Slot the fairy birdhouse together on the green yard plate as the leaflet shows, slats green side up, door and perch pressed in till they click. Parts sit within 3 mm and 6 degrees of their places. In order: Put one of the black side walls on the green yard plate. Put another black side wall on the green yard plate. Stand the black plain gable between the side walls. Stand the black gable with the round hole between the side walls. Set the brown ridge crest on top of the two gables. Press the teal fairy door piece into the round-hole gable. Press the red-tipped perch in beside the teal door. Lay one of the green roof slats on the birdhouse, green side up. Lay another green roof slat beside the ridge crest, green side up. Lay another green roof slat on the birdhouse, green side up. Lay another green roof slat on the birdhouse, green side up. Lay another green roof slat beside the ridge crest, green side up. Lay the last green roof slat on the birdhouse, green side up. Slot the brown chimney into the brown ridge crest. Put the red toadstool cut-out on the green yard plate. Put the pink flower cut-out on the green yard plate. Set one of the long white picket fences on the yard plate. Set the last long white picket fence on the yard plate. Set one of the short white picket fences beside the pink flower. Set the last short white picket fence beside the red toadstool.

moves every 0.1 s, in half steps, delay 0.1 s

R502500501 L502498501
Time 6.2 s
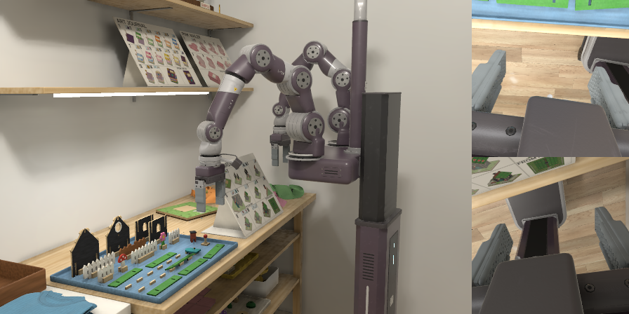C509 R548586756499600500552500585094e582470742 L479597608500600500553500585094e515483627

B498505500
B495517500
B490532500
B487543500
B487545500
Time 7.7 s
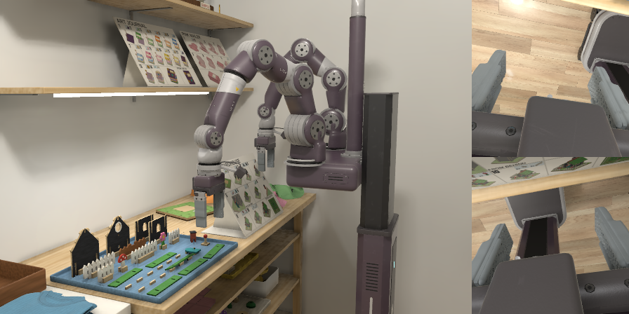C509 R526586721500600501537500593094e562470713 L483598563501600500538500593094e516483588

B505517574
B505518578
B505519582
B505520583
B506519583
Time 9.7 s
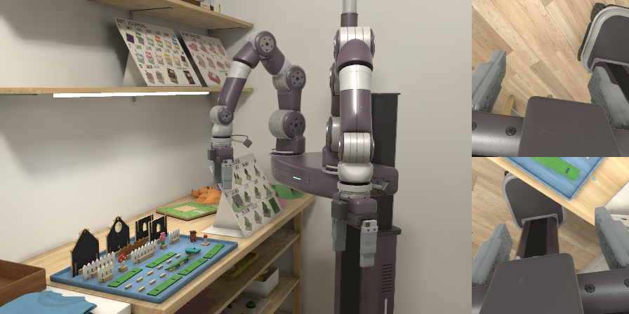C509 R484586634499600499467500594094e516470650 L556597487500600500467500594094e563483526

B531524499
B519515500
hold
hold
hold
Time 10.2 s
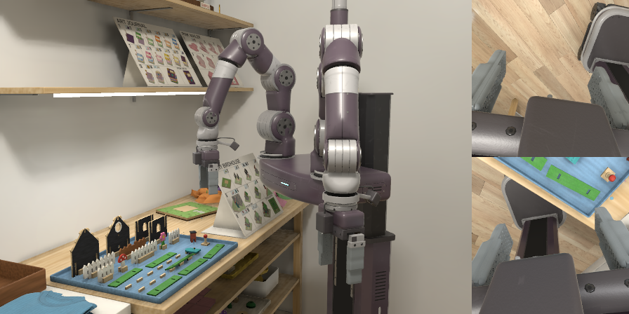C509 R477586623499600500467500594094e510470641 L549598476500600500467500594094e557482517

hold
hold
hold
hold
hold
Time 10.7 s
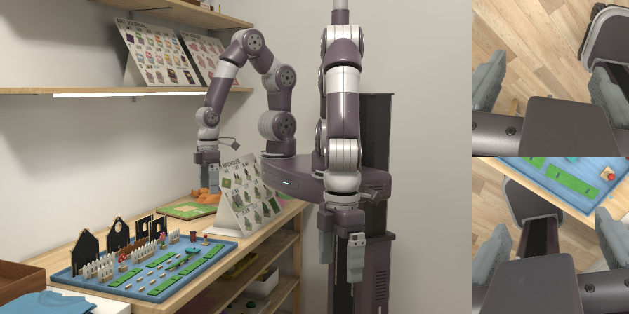C509 R477587623499600500467500594094e510470641 L549598476500600501467500594094e557483517

hold
hold
E498500
E484503
E458507
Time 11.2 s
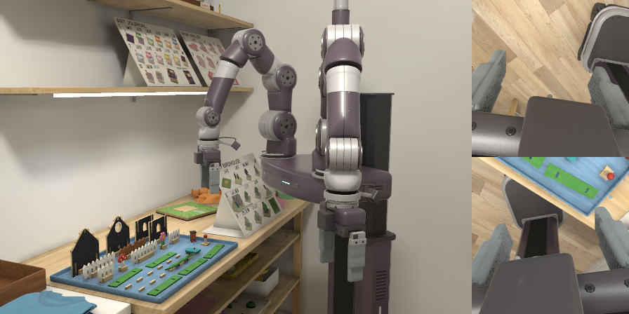C509 R477586624499600500467500594094e510470641 L549598477500600500467500594094e557483517

E425512
E393517
E367522
E353524
E349525
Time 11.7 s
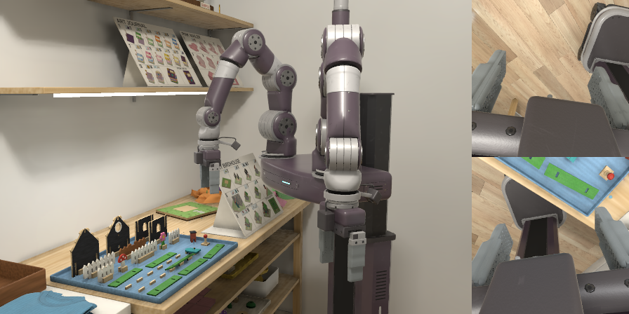C509 R477586624499600500467500594094e510470641 L549598477500600500467500594094e557483517

E359523
E380519
E412514
E448508
hold
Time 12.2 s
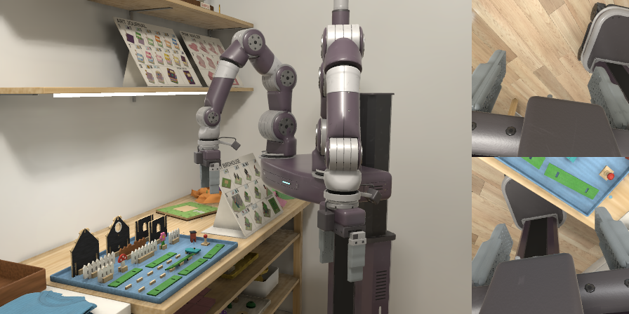C509 R477586624499600500467500594094e510470641 L549597477500600500467500594094e557483517

hold
hold
hold
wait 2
R484506517498496501460
R465512535497490502460
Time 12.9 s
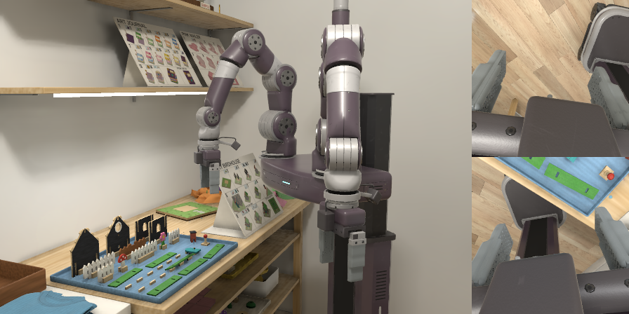C509 R477586624499600500467500594094e510470641 L549598477500600500467500594094e557483517

R446518549495484503460
R435522558495478503467
R427526565493472504500
R423528570492470507500
R424528572492468510500
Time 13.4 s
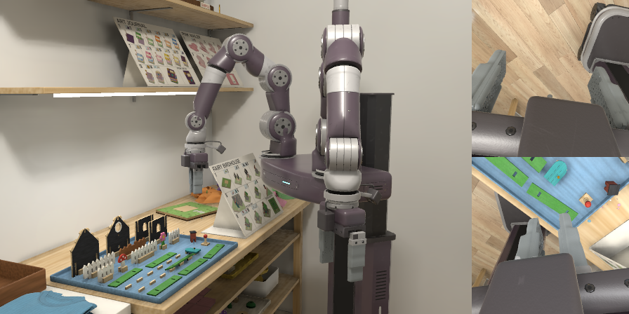C509 R463591636498600495452504588021e499474647 L549598477500600500467500594094e557483517

R425526569492466510500
R427526568492464510500
R425526569493464511500
R425526569494466513500
R424526567494468513500
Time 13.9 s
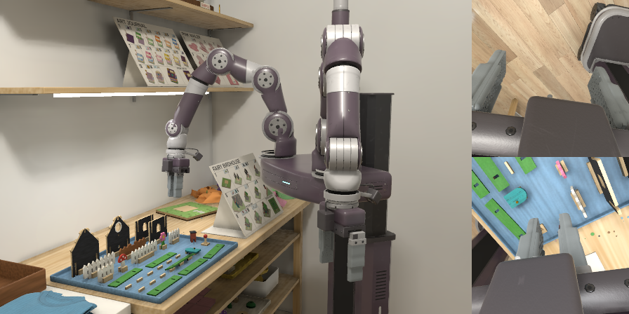C509 R444599653494599486427506569021e486485659 L549597477500600500467500594094e557483517

R423526570494468513500
R423526570496470512500
R431530563496476509500
R441532553496482509500
R460538531
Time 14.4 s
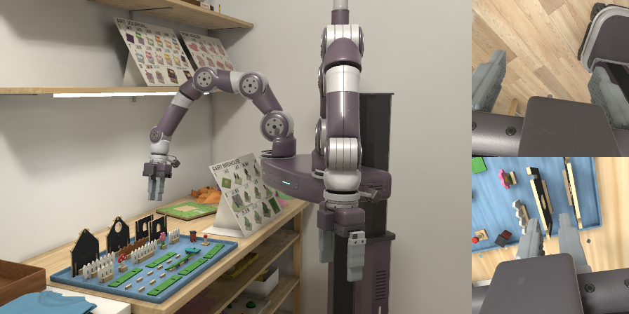C509 R423607671491597478411502545021e473502673 L549597477500600500467500594094e557483517

R479538512500496504500
R494524501
hold
hold
hold
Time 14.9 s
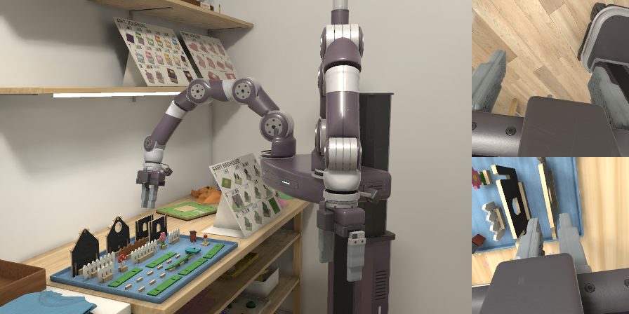C509 R418613674489597477409500542021e471507674 L549597477500600500467500594094e557483517

hold
hold
R503498501
hold
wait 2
R500514496
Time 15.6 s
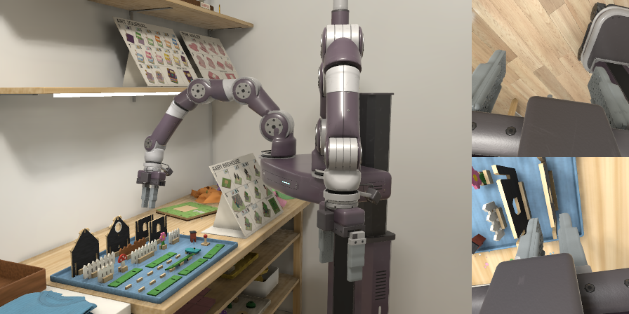C509 R419613674489597477409500542021e471507674 L549597477500600500467500594094e557483517

R498528492499500503500
R499528494
R498518497
R501520497
R501528497
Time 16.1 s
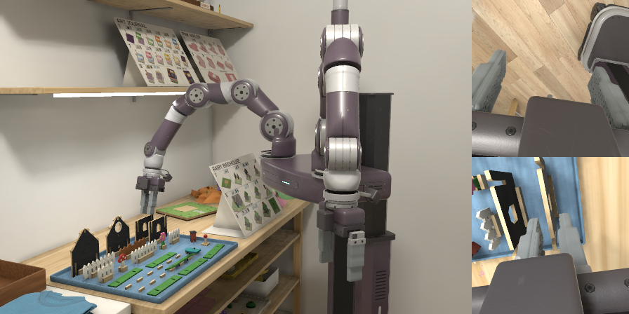C509 R418619673488597477409499542021e470511674 L549597477500600500467500594094e557483517

R501528497
R498522497
R499514498
R502508499
hold
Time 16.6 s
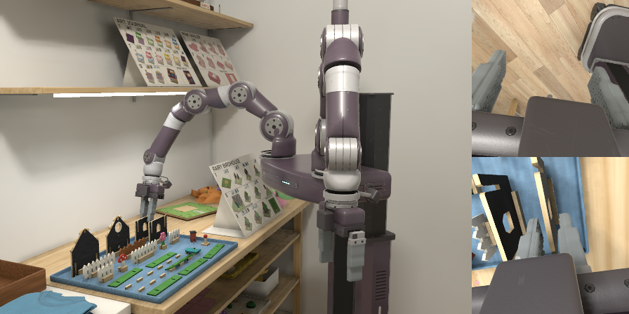C509 R417625672488597477409499542021e468516673 L549597477500600500467500594094e557483517

hold
hold
R501498502500500500479
hold
hold
hold
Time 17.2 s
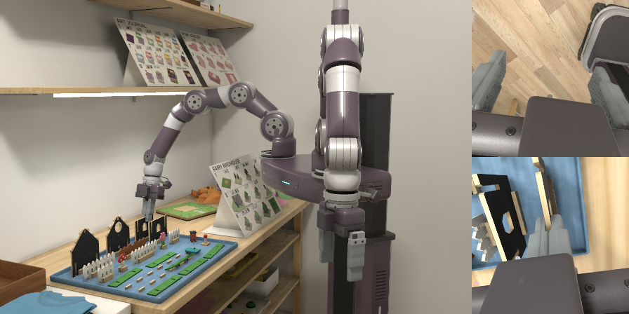C509 R417625672488597477409499542004e468517673 L549597477500600500467500594094e557483517

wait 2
R501492502
R501484502
R500472500
R502466503
R506464517500504500500
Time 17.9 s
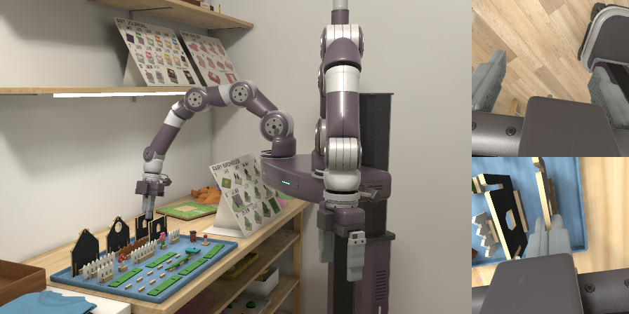C509 R417622672488597477409499542004e468514673 L549597477500600500467500594094e557483517

R515466536501510497500
R522476564502522496500
R529488586503530493500
R530496592503536493500
R532500591503538493500
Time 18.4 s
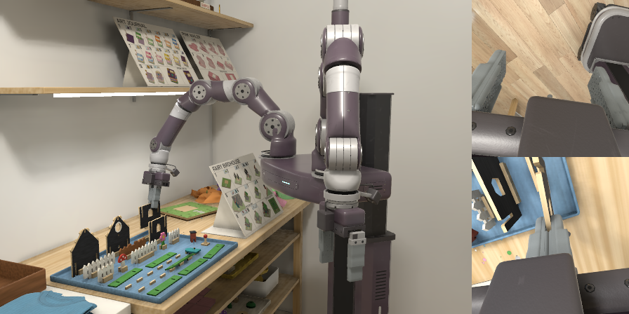C509 R422616686487597480418501557004e472509679 L549597477500600500467500594094e557483517

R529500586506540494500
R527500579506540494500
R524498574504540495500
R524500574504540495500
R525500572505540497500
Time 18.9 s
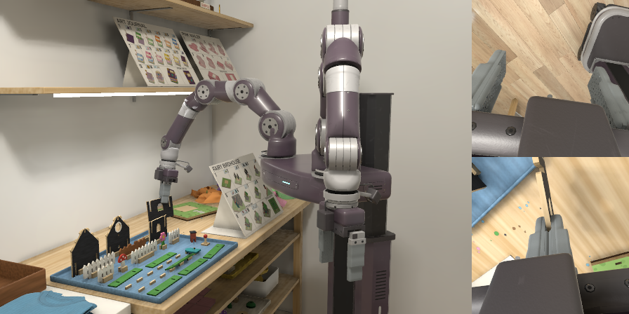C509 R429616709486598488446502584004e478508691 L549597477500600500467500594094e557483517

R524500570503540498500
R523498568503540498500
R522498566504538500500
R522498566504538500500
R522498566503540501500
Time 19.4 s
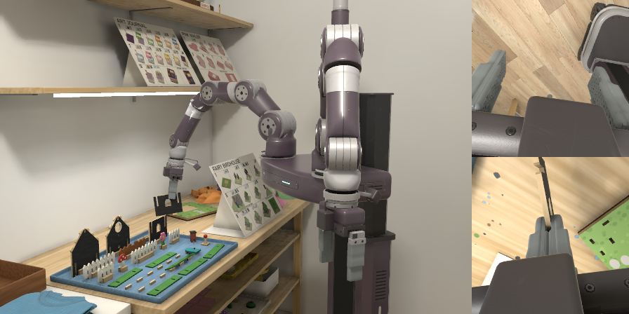C509 R434616726484599496476500597004e481509697 L549597477500600500467500594094e557483517

R522498566503540501500
R524498567503540501500
R524498567504538502500
R523498568504540502500
R524498570504540502500
